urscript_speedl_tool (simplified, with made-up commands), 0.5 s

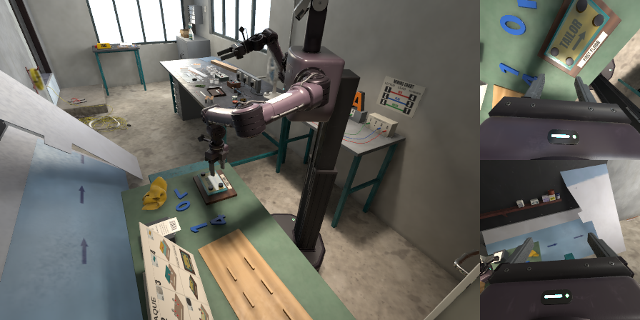R -96 290 1405, -93 29 -21, -22 2 98, 110. L -93 699 928, 0 100 0, 61 0 79, 60. Base. Camera 878, 1 57 82, 100 -2 0

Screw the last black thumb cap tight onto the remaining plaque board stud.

halt
